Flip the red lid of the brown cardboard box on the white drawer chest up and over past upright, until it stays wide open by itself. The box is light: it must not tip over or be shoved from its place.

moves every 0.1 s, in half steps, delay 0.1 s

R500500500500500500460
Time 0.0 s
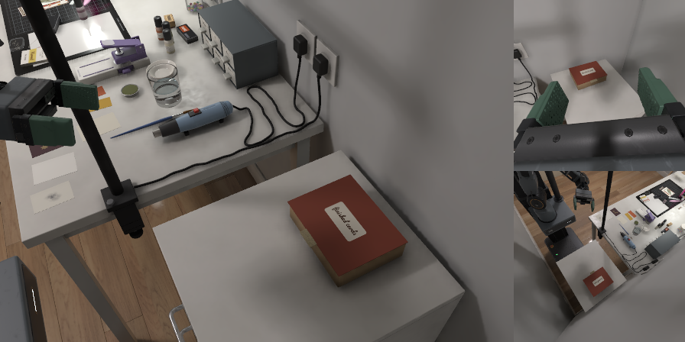C548 R432604370599514495498476403094e382542307

R509508500501500503460
R522520499503498503460
R544538499504498506500
R562554498504496511460
R574566499505494513460
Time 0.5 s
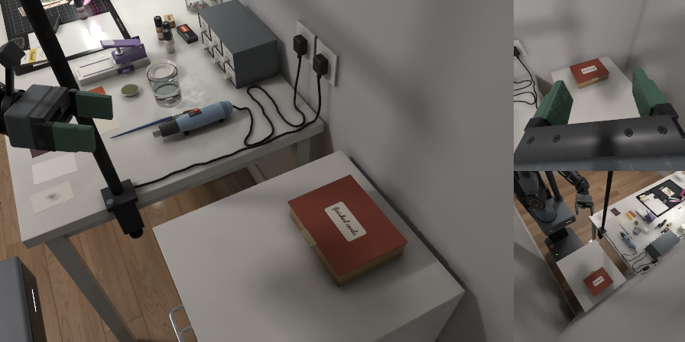C548 R439610370598518496500478403076e383543309

R581572498507494514460
R584572497507494514460
R585574495506494516460
R585574495506494516460
R584574497506494516464
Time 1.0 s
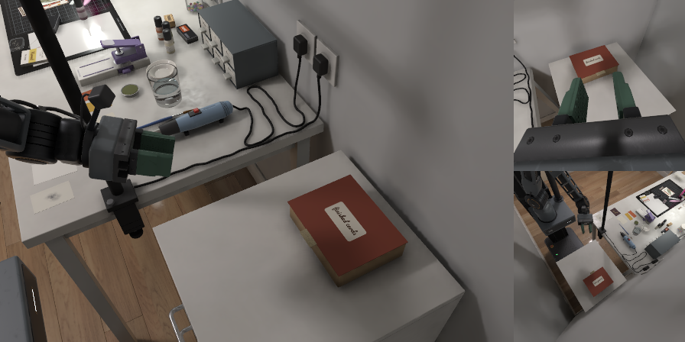C548 R461629369595531502508484402031e392546318

R584572497508494517500
R582572496508494517500
R583574494507492518500
R585574495507492518500
R583572494508494517500
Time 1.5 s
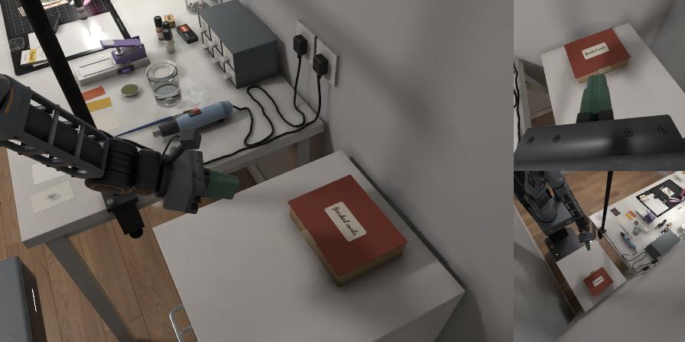C548 R483649368589545510515492401000e408554327

R579568495507494514500
R563556495506494511500
R547540496505494509500
R527522499504496506500
R511508500
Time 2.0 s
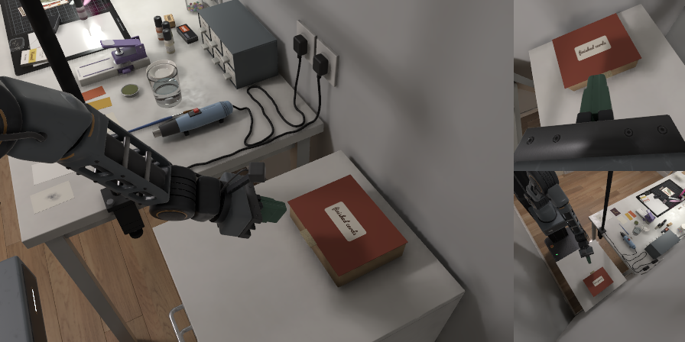C548 R500664366583554517520500402000e424564329

R502500501500500500500
hold
R500500500
R501510498
R503526497499500502500
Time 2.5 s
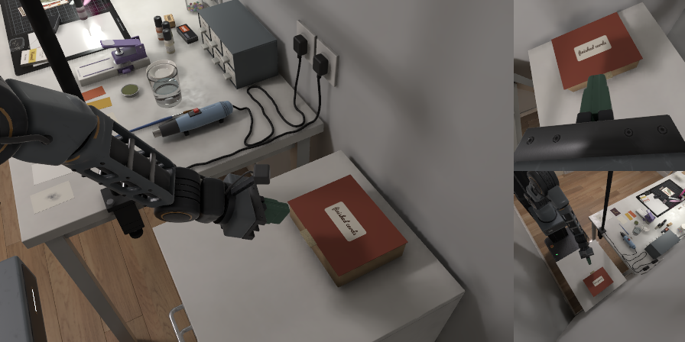C548 R501665366582554517520500402000e425565329

R506546496498500506500
R507566494499500508500
R508576492499500506500
R508576492499500506500
R509572495499500506500
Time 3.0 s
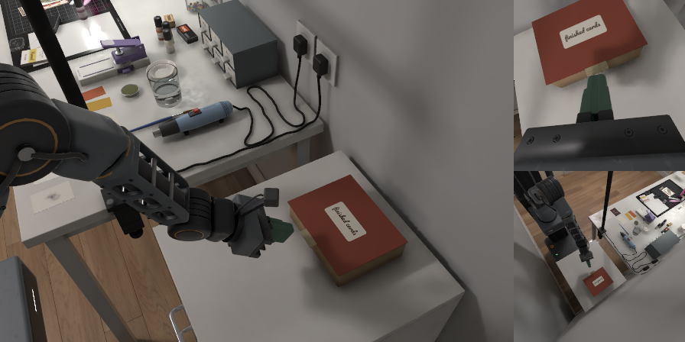C548 R502680365579559516520500402000e432573332

R510566498499500506500
R514554502498500504500
R517540505
R520524509
R520510509
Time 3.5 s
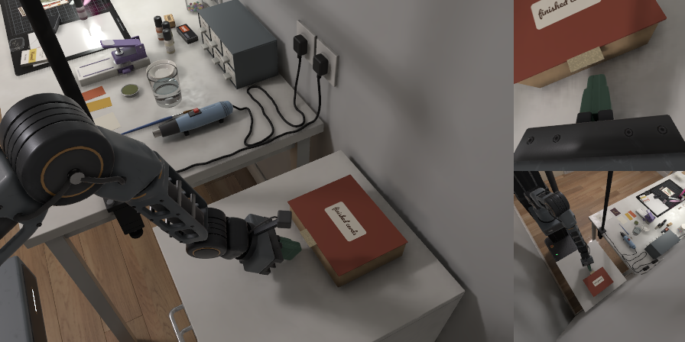C548 R506695365577562516520500402000e438586336

R518500508
R515496506
R511492505
R506486502
R502482501
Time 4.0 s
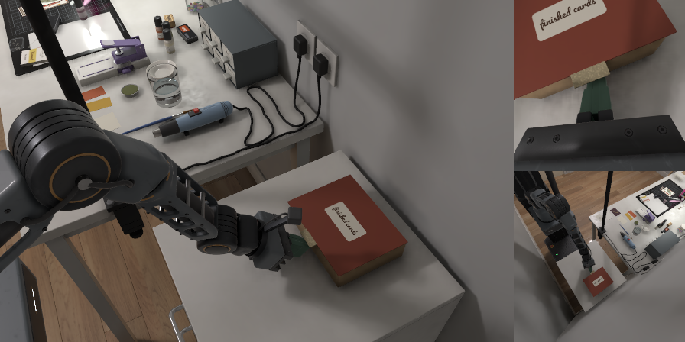C548 R510694367577561516520500402000e440589336

R500480500
R502474501
R502468501
R504460502
R507450503
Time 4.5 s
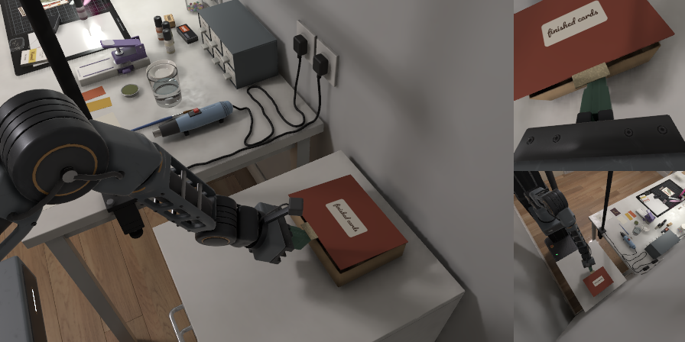C548 R511687367577561516520500402000e438584334

R516438509
R525428513
R536426518501500498500
R545428522502500496500
R552436525502500494500
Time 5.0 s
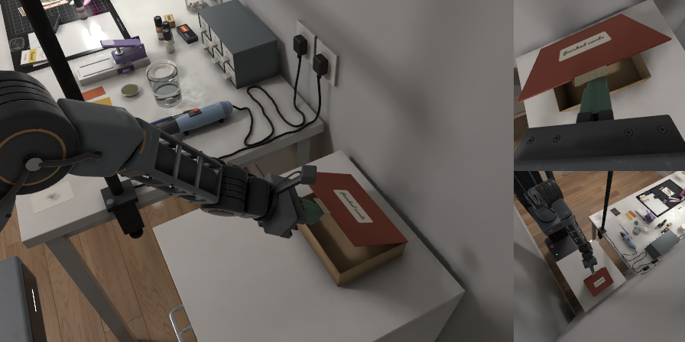C548 R517670371578561516520500402000e434575331

R560440528501500494500
R565452530500500496500
R571460533502500496500
R571470533502500496500
R569480532501500494500
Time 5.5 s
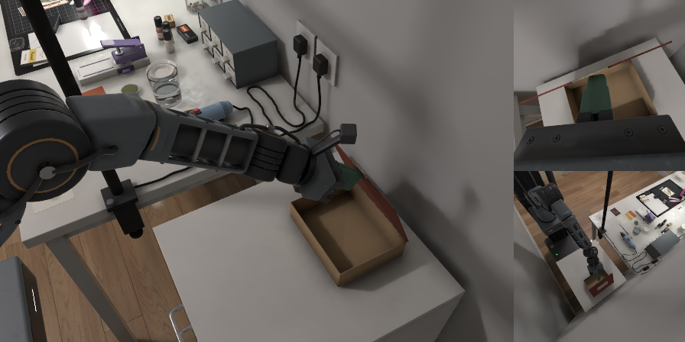C548 R535656379580557517520500402000e436578331

R561492531
R553500527500500496500
R547504522
R540508517501500498500
R533508514501500498500
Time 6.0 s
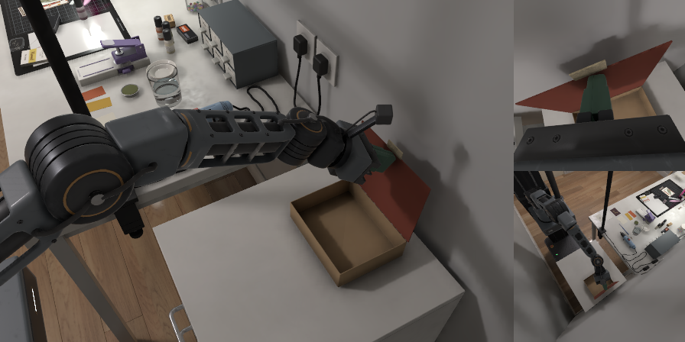C548 R549655386582555517520500402000e443593334

R528506512
R518504510501500498500
hold
hold
R498498499500500500540
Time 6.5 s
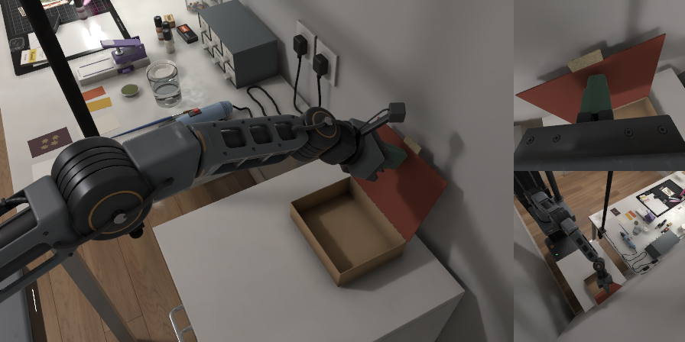C548 R554656388583554517520500402000e446603335

R488500493498500504540
R473500486497500512540
R453496478496502520540
R437492470495504526540
R426490466495504533540
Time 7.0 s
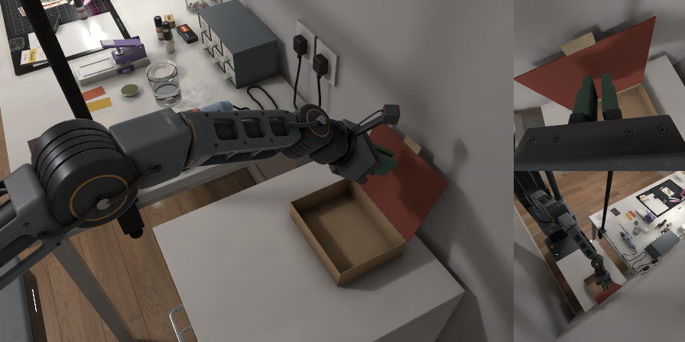C548 R547656385577562515519500402015e444595334

R422488464496504535540
R420484463495504537540
R420482463493504536540
R424482465494504534540
R431482468495504531539
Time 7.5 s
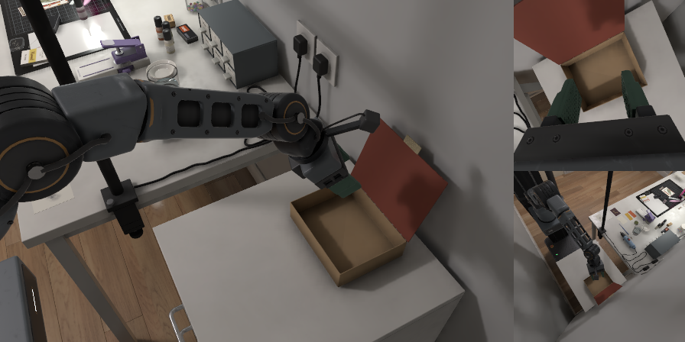C548 R526652375555583509515500401060e436575329

R448484475496502524500
R464488482497502518500
R481494489
R493500497498500504500
hold
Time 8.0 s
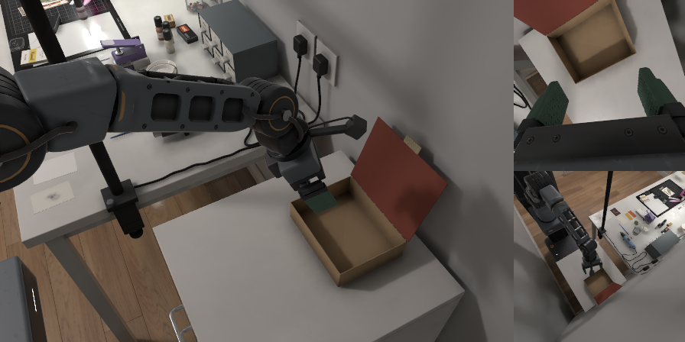C548 R516648370541591505513500401094e431567325

R502500501
hold
hold
hold
hold
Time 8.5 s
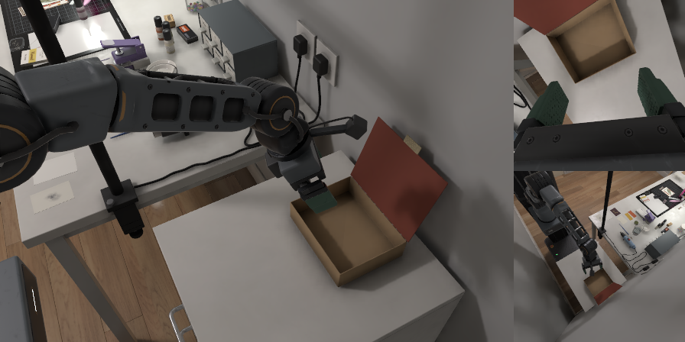C548 R516648370540591505513500401094e431567325

hold
hold
hold
hold
hold
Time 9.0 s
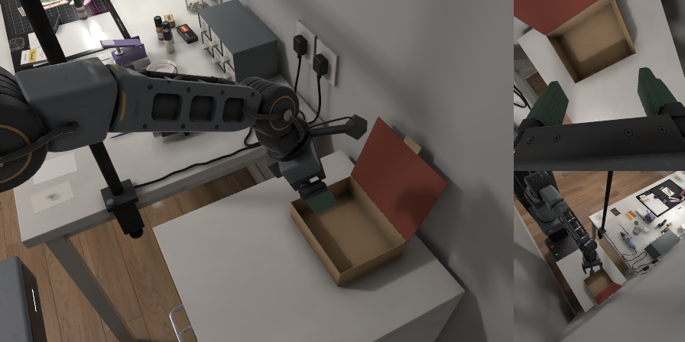C548 R516648370540591505513500401094e431567325

done
